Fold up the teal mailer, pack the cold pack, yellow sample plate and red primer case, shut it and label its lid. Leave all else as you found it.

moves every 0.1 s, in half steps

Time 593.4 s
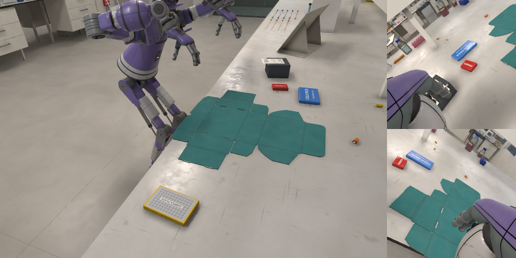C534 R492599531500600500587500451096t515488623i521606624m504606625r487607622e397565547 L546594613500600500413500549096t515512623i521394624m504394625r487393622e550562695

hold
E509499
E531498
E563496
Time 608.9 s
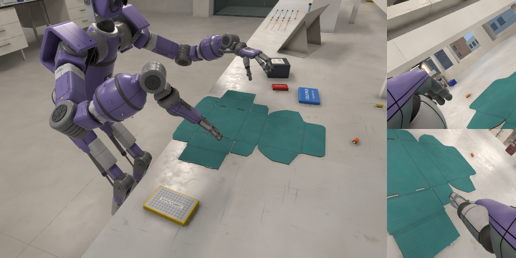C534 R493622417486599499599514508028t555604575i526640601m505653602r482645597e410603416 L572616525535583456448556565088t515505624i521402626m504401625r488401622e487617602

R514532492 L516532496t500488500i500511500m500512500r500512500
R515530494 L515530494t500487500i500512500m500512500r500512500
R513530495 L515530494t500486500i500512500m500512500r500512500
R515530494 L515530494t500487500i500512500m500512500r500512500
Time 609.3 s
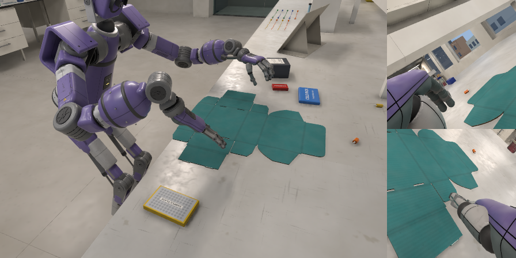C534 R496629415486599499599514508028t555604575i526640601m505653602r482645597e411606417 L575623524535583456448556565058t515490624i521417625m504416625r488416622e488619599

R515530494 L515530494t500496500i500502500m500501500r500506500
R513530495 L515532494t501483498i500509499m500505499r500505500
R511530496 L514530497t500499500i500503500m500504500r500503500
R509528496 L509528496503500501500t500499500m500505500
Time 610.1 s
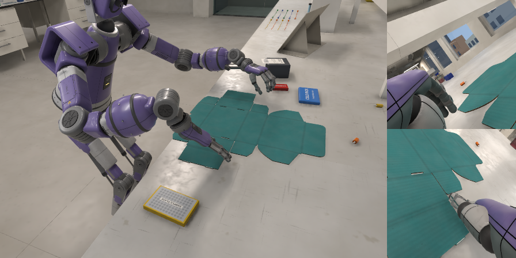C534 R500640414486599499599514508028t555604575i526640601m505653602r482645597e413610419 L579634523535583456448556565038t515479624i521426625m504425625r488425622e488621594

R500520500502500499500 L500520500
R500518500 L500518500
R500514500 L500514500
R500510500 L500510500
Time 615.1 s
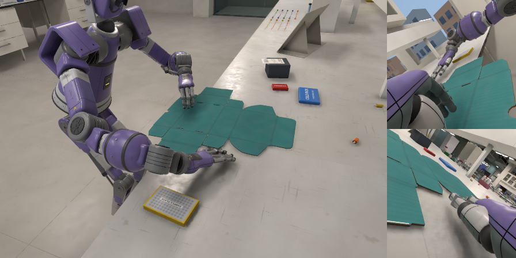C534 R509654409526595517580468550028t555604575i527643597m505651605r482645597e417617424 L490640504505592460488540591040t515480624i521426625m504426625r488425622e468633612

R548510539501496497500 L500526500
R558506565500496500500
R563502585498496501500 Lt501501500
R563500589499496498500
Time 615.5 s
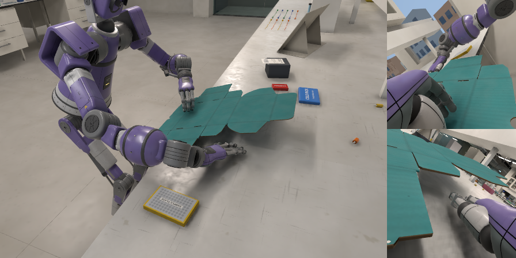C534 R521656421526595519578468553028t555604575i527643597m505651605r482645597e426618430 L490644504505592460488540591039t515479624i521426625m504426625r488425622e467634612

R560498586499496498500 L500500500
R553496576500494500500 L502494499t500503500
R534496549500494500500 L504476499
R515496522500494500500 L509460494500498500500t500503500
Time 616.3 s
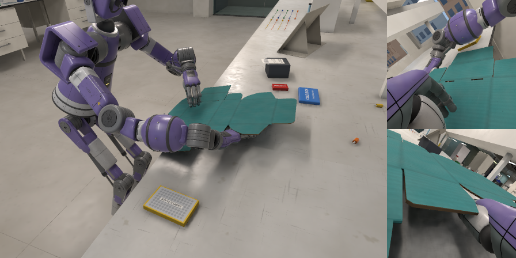C534 R532654438525595520574468559028t555604575i527643597m504650607r482645597e436616437 L497635501505597474476526594041t515481624i521426625m504426625r488425622e478630600

R501494502500496500500i500500499m500503496 L544494474529478508500
R501494502i500501499m500504495 L537506473527476509500
R501494502501498502500i500500499m500503496 L526518474524476508500
R501494502m500501498 L519526477524476508500
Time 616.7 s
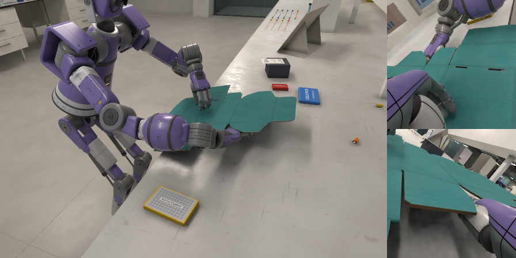C534 R532653438524595521573469561030t555604575i527644597m504653602r482645597e437615437 L505637496501600495459505591040t515481624i521426625m504426625r488425622e486626585

R500494500i500501499 L509536486515486505500
R498490501498498501500i500501499 L504542494
R496466506498492501500 L502538499
R493438514499484503500i500499501 L499536503m500496502
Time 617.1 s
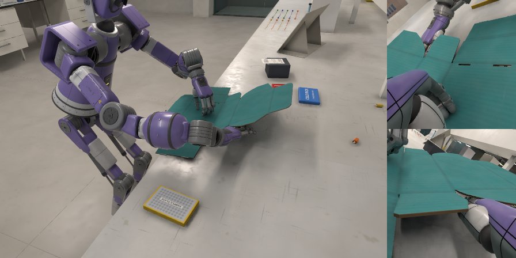C534 R532650439523595520571470563030t555604575i527644597m504653602r482645597e438614437 L507641494500600500453500589038t515481624i521427625m504429624r488425622e486627581

R484420526498476505500e509462484
R477414535499472509500t501501499 Lm500496502
R469426536502472516500 Li501498501m500496501
R464442534504474522500t502500498
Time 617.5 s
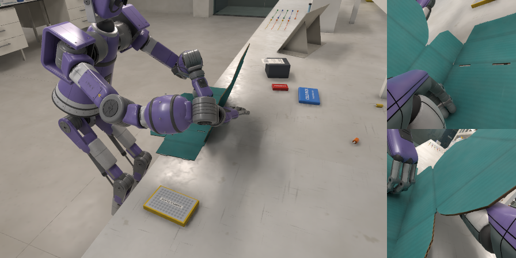C534 R527633445513596523560474576029t554604575i527644597m504653602r482645597e440606434 L507642494500600500453500588038t515480624i520427625m504427625r488425622e486627581

R459456531505476528500t500501499 Li501498501
R453466529504478531500t498501499 Lt500501501i501497501m499496501
R448472527504482533500 L496524501
R447476523502486533500t500500499
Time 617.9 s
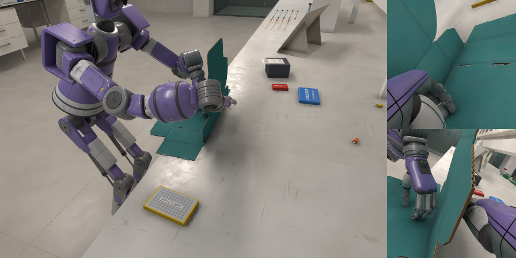C534 R516625452488596526552484584027t551606574i527644597m504653602r482645597e444600435 L507642494500600500453500588039t515480624i521427625m504425625r488425622e486627581

R467486513500492522500
R491496504501496508500t506498500
Rt507497500 Lt500502500i502497501
Rt507497500 Li502496501
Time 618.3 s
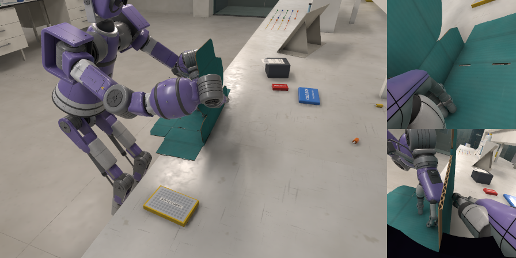C534 R511623454477594526550488586028t552605574i527644597m504653602r482645597e444599435 L507642494500600501453499588039t515480624i521427625m504425625r488425622e486627581

R501502497t507497500 L496524501m500497501
hold
Rt506498501
Lt499502501
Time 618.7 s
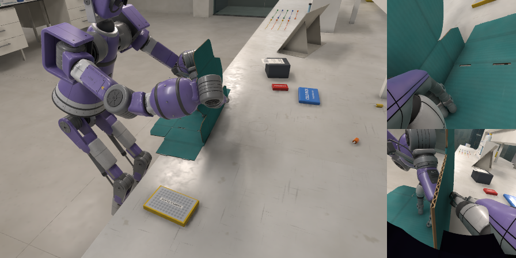C534 R511623454477594526550488586029t556604573i527644597m504653602r482645597e444599435 L507642494500600500453500588039t515480624i521427625m504425625r488425622e486627581

R512504497500500494500t502499501 Lm500498502
R541514495500502478500t503498501 L497524503503500503500i501495502
R565522490501506470500 L497524503t499503500i501495501
R569526484500512468500t502499501 L496524506503500503500t499503500m501498501
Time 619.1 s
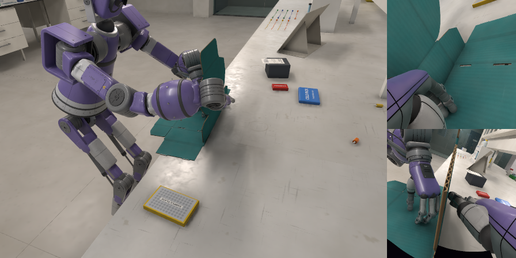C534 R518626453489596527550482585030t558603574i527644597m504653602r482645597e446599437 L507642494500600500453500588039t515480625i522427626m504425626r488425622e485627581

R557524475500518472500t502499500
R544526463501526476500t501500500 L497524508505498502500t499503500
R536524456505530479500
R534524454505532481500t502499500 L498524507i499496500m500500501
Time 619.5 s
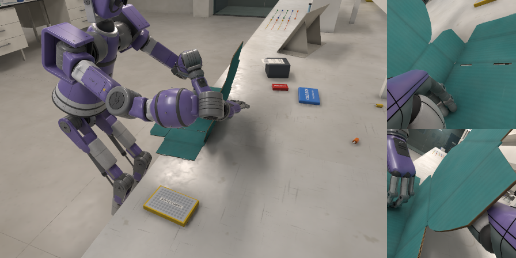C534 R529631446511595528560471575031t559603575i527644597m504653602r482645597e445602437 L507642494500600500451500587041t515481624i522425626m505423626r488425622e485627582

R534522456503532481500t501500500 L498524507503500503500m500501500
R532524455503532481500t498501500 L499524509503498503500
R530530456505532481500t496502500 L499524509m500501500
R524542458506530483500t496502500 L500524511505498502500t501496500i499503500m499503500
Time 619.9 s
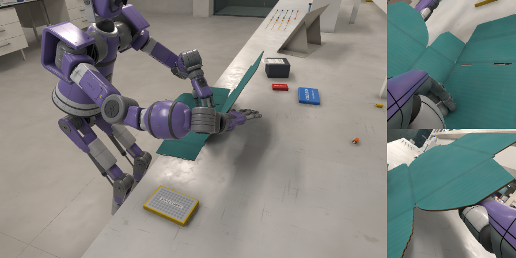C534 R536636437529592527571460558030t558603575i527644597m504653602r482645597e441608436 L507642494500600499451500587042t514480624i522423626m505422625r488425622e485628582

R515560462507526484500 L500522511505498502500t501490498i499507499m499505499
R502578467506520487500 L500518511505498502500t502484497i499512498m500507499
R497576475505514490500t498501500 L505506519
R497546486t501500500 L515482539t500509502i499502501m500499501
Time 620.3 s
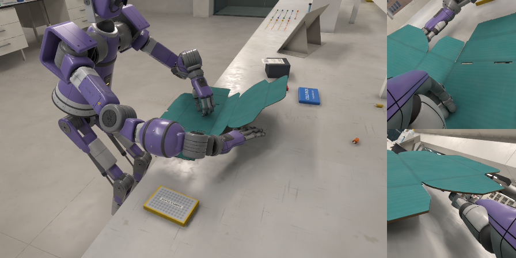C534 R538650430542587526575451545029t556604575i527643597m504653602r482645597e437616437 L507642496499600501449499586023t516467622i521429624m504428624r488425622e485628583

L525462559500504500500i500497501
R500500500 L536464576497508499500
Rt499500500 L544480590497508499500
Rt499500500 L546488596499508498500i500499500
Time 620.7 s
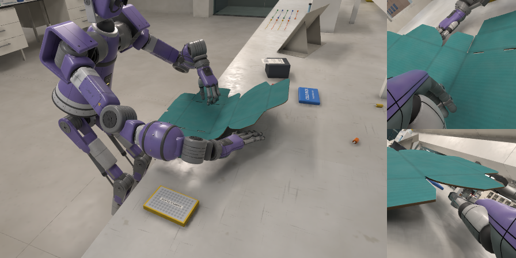C534 R538651429543587526574450544029t556604574i527643597m504653602r482645597e437616438 L514636512500600500453500588039t515480625i521426625m504425626r488425622e486623596

R500502500 L544494596500508500500
L543502597500506500500
L541512598500506500500
L541514598500508500500
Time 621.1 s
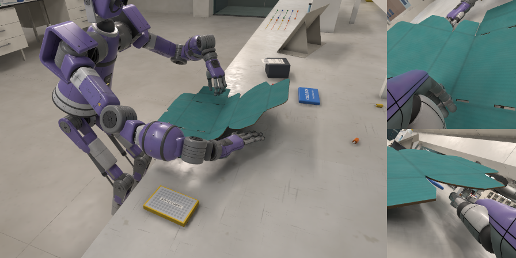C534 R538652429543587526574450544029t555604574i527643597m504653602r482645597e437616438 L524636533501600499458501591040t515481625i521426625m504425626r488425622e481618613

R500502500 L536518585501506502500
L526528565501504502500
R499502498 L516536541
R499502498 L507542519502502499500
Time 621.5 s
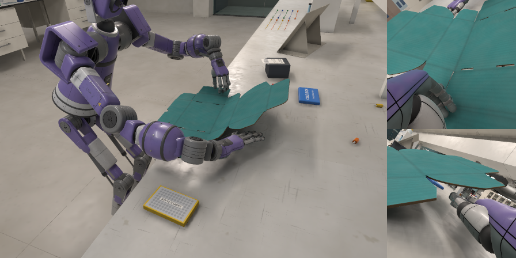C534 R538652429543587526574450544029t555604574i527643597m504653602r482645597e437616438 L529642547500600499461501592040t515481625i521426625m504425626r488425622e475616622

L501536504
L500534500t498500500
R504504500500500500500 L500534500
hold
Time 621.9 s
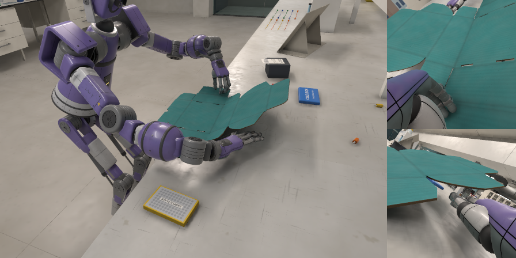C534 R537652429543587526574450544029t555604574i527643597m504653602r482645597e437616438 L530642547501600500462501592040t517481624i521426625m504426625r488425622e475616622

L498534501t497500500
hold
hold
R506502500
Lt496499501
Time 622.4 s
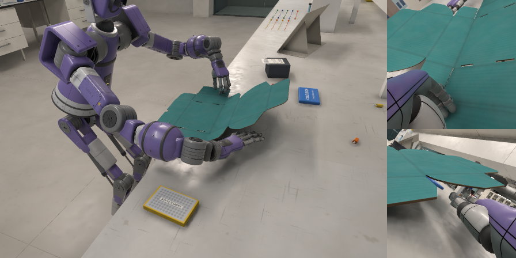C534 R537652429543586526574450544029t555604574i527643597m504653602r482645597e437616438 L530642547501600499461501592040t516481624i521426625m504426625r488425622e475616622

Li500499500
hold
Li500499501m501500500
R504500500 Lt495499501
R507466512497496503500e497490486
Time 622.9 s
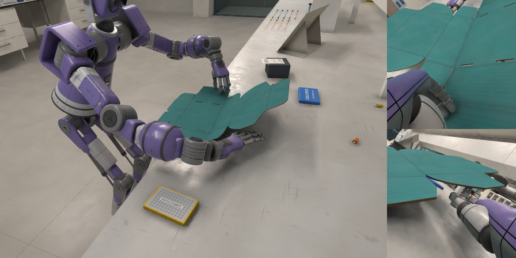C534 R537652429543586526574450544029t555604574i527643597m504653602r482645597e438616438 L530642547501600500461500592040t516481625i521426625m504426625r488425622e475616622

R510426524495490509500 Li501498500
R505420535493482514500 Lm499500500
R495436543493476516500t499501500 Lt495500500
R484460547493470516500
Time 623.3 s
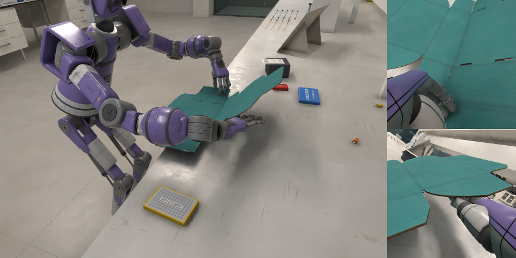C534 R537637436533591526572458555029t555604575i527643597m504653602r482645597e439610435 L530642547500600500461500592039t516480625i521425625m504426625r488425622e476616622

R479474549493468516500t500501500
R477482552493466516500t501500500
R476482553493466516500t499500500 Lt495500499
R473480547494468517500t496502500
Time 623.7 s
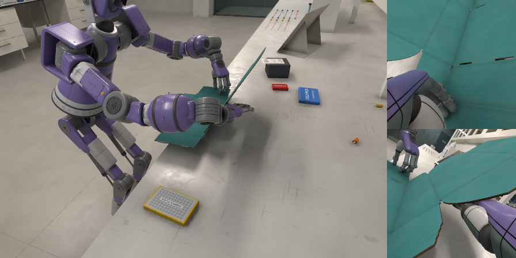C534 R530632446516595527560469574029t555604575i527643597m504653602r482645597e443604437 L530642547500600500461500592040t516480625i521426625m504426625r488425622e476616622

R472480539495470521500 Lt494500499
R467474530499470524500t499501499 Lt494500500
R463470521500474528500t502499499 Lm501499501
R453474518500482532500t504499499 Li500498501
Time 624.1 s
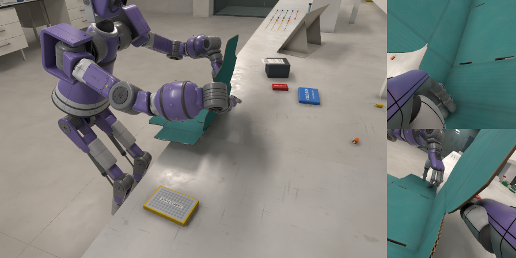C534 R522627453494596526547480586027t550606574i527643597m504653602r482645597e449597439 L530642547500600499461501592040t515481624i521426625m504426625r488425622e475616622

R443482525499488535500t507498500 Lt494499501
R434496528497494536500t509497500
R428508530497496536500t509497500e468528474
R436532528493498531500e462528470 Lm500499500
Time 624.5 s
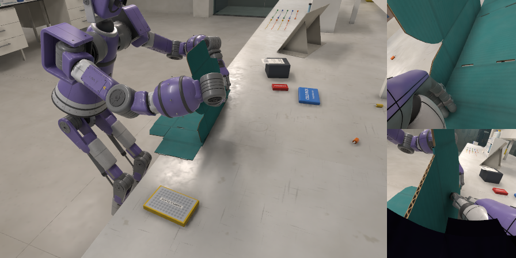C534 R506624459468592523546494589029t555604574i527643597m504653602r482645597e445601436 L530642547500600500461500592040t515480624i521426626m505426626r488425622e475616622

R444556522485500523500t505498500e460534475
R453570506485500506500
R462570485487498488500
R473564481492498486500t497501501i500499501 Lm499500500
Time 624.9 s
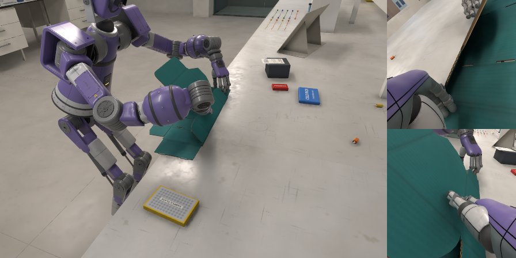C534 R495637459464592514546505589033t560602574i527647592m504654600r482645597e434609430 L530642547500600500461500592040t515480625i521426626m504425625r488425622e475616622

R487554488495498493500t496501500
R495554493t497501501m500498503 Lt494501500
R498558494t496500502i498492512m500496506
R499564496490498506500i496487517m499494509
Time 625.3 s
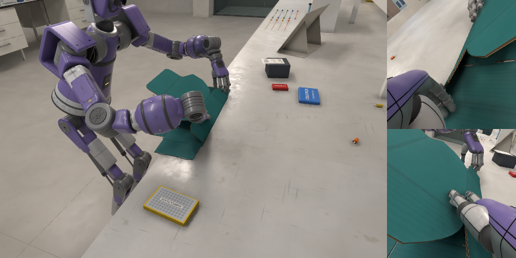C534 R494643458471594517547498588038t560604571i529654582m505662591r482646596e429613429 L529642547500600500461500592040t515480624i521425626m504425625r488425622e475616622

R497566497t494500504i496485521m499492511 Lt495501500
R495560498t495500504i496483523m499490514r500498503 Lt495501500
Ri495481525
Rt493500505i495479527m498487517r500496505 Lt495502500
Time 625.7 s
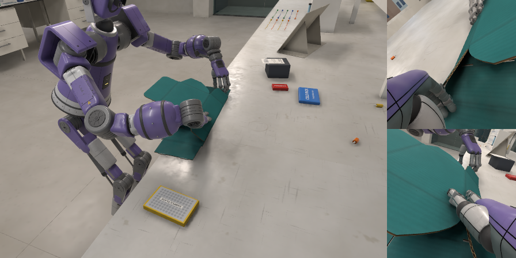C534 R495646458474594522548493588040t561603570i530654580m506663589r482648594e428615430 L529642547501600500461501592040t515480624i521425626m504425625r488425622e475616622

R492546497t491500506i494477528m497486518r500497504
Rt490501506i494475529m497485519r500496504 Lm501500500
Rt490500506i494474529m497483520r500496505 Li501499500
Rt489501506i494473529m497482521
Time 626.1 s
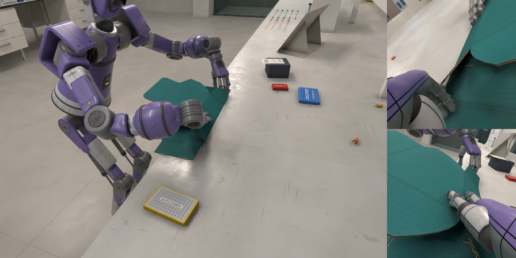C534 R495646459475594522547492588038t559603573i529652584m506661591r482647595e428615430 L529642547501600499461501592040t515480624i521425625m504425625r488425622e475616622

Rt489501505i494473528m497481522r501495506 Lt495503501
Rt489501504i493472529m496480522 Lm500501500
Rt491500504i493470529m496479522r501495505 Lt495503501i500501500
Rt492500504i494469529m496478523r501496504
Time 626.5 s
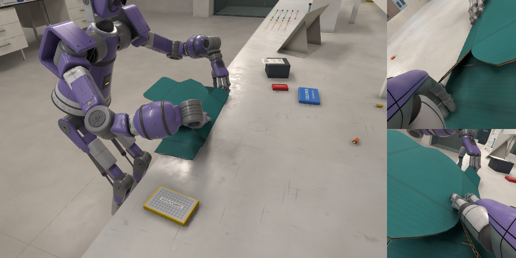C534 R495646459475594523547491588035t552604576i528650588m505659595r482645598e428615430 L529642547501600500461500592039t515479624i521425625m504426625r488425622e475616622

Rt495500503m496478523r501496504 Lt495504500
Ri494469528m496476523
Rt496500501m496473524r501497503 Lt496505500m499500500
R488550492t495501501m496472525
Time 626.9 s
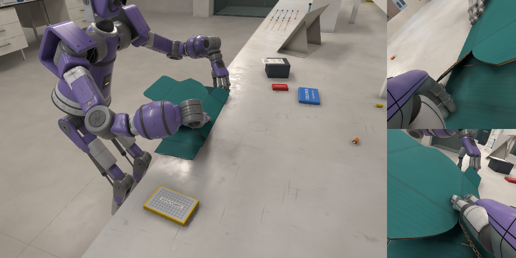C534 R496646459475594523547491588034t551604577i528648591m505657597r482643599e428615430 L529642547501600500461501592039t515480624i521425625m504426625r488425622e475616622

Rt496501500i494472525m496472525r501498502 Lt496504501
Rt501500500m496472524
Rt502500499i494472524m496471525 Lm500499500
Rt501500499m496470525 Li500501501
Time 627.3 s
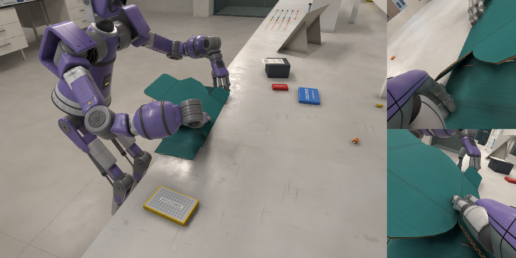C534 R496646459476594523547491588033t550604577i527648591m505657598r482643599e428615430 L529642547501600500461501592039t515480624i521425625m504426625r488425622e475616622

Rt500501499m495469526 Lt496505501
Rt502500498i494472524
Rt505499498i494472524m495468526r502499501 Li500501500
R489544489474496521500
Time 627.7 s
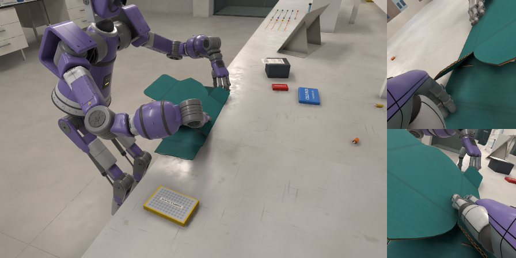C534 R496646460476594523547491588032t552605575i527647592m505656598r482643599e428615430 L529642547501600499461501592040t515480624i521426626m504426625r488425622e475616622

R495522493471494531500i494472524
R503496497470494538500
R509478501469494540500i495472522r500501499
R513468499472494537500r499502498e564438520
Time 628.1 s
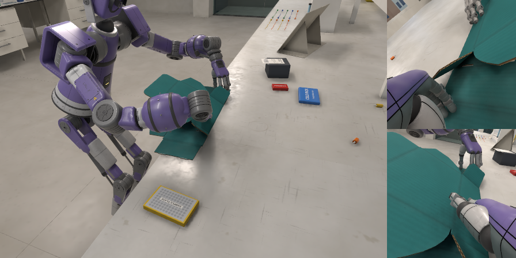C534 R497640460463591516546503589023t555604574i523636605m502648608r484642600e436610432 L530642547500600500461501592040t515481624i521426625m504426625r488425622e475616622

R521456494482494524500i499478513m498475517e555430515
R534442489491496510500i500488506m500482510
R550444485499498492500i501499501m500496502r499501499 Lt497503501i500499500
R563454479503498480500i503513493m503516490 Lt498502501
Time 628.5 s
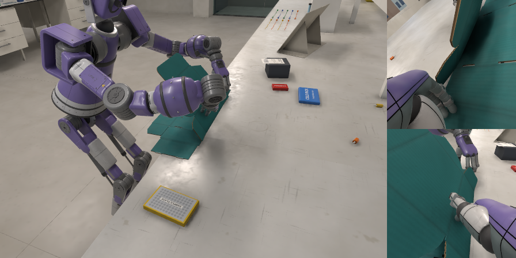C534 R503629457457590512544509590001t555604574i522616617m501625623r483644598e445598435 L530642547500600500462500592040t514482624i521427625m504426625r488425622e475616622

R571474472503500471500i504519489m503526482 Li500498500
R571490461500502468500i504519486m503523482
R548496436496506474500i502513490 L501534502498500501500
R520492410493508481500i501508492m501505494
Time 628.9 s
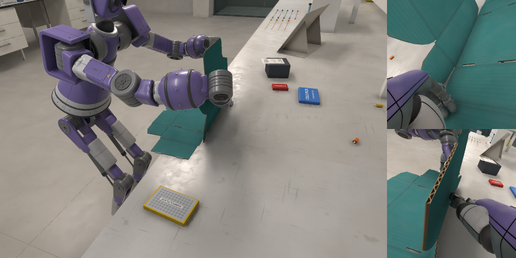C534 R516625449476596513546499589026t555604574i526638603m504652604r482645597e451589440 L530642547500600500461500592040t515481625i522426625m504426625r488425622e476616622

R498490397490510485500i501506494 Lt498503500
R484492399489510487500
R471500400490508487500
R460508400492506486500 Lt499502501i499498501
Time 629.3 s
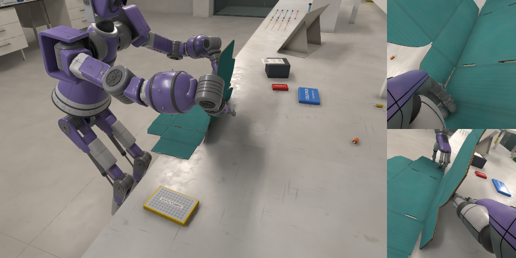C534 R513623427488599508552499586030t555604574i527644597m504653602r482645597e446585433 L530642547500600500461500592040t515481624i521426625m504426625r488425622e475616622

R455512402492506484500i500501499
R453512407492506484500
R444514417497502488500i500501499e443508458 Lt499501501
R433522434502498493500i500501499e439512460
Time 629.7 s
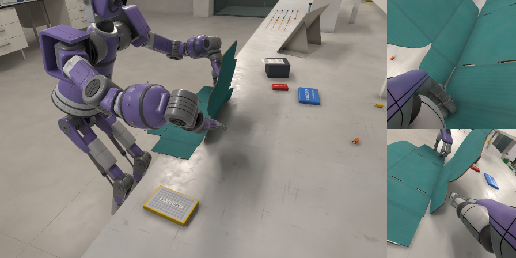C534 R502625407499600504554497584030t555604574i527645596m504653602r482645597e434588423 L530642547500600500462501592040t514481624i521427626m504426625r488425622e475616622

R421528464505496496500 Li499497500
R409534493507498497500
R402532507507500497500 Lt500501500
R405530510507502497500
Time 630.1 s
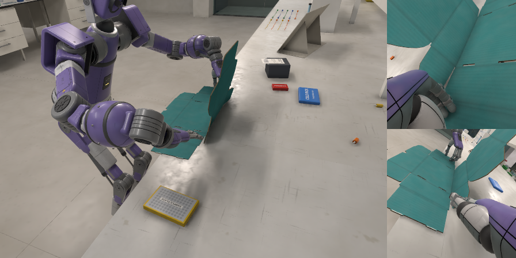C534 R482631402503600508553492584030t555604574i527645595m504653602r482645597e411597414 L530642547500600500462500592040t515481624i520426625m504426625r488425622e476616622

R443518508506502500500
R481508505 L501534502t500501501i500498501
hold
hold
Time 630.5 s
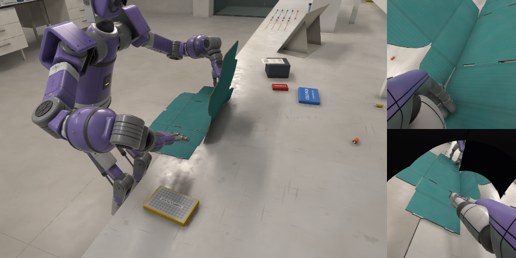C534 R474633404504599510554490584030t555604574i527645595m504653602r482645597e401599412 L530642547500600499462501592040t515481624i521426626m504426625r488425622e475616622

Li500498500
hold
hold
Re503508503 Lt500501501
hold
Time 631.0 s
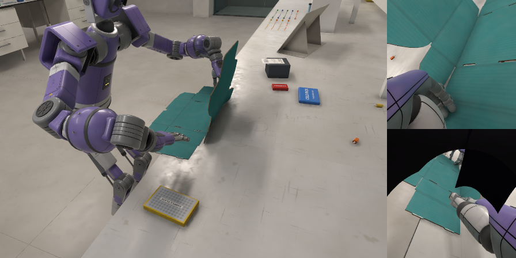C534 R474633404503599511554489584030t555604574i527645595m504653602r482645597e402600412 L530642547500600500461500592040t515481624i521425625m504426625r488425622e476616622

R495506504502500499500e493518505 L497526499498502501500
R462516519507502495500e445528502 L489496489498510501500
R432526533511504489500e395524501 L480468476498518501500
R420524536515504488500e380500500 L473462455496522500500i501500500
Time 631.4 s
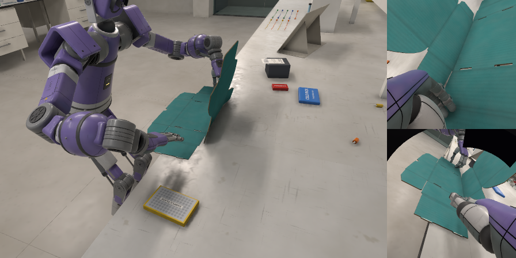C534 R468636408507599514554484582030t555604574i527645595m504653602r482645597e391604413 L528640545499600500468500595042t515482625i521424625m504426625r488425622e477616621

R420522536515504488500 L470474441497522499500t500499499i500501500
R436524534513504490500 L476492439500520500500i500502500
R448526531512502491500 L480494443500520500500
R453530529510502494500e442480510 L480496450500518500500
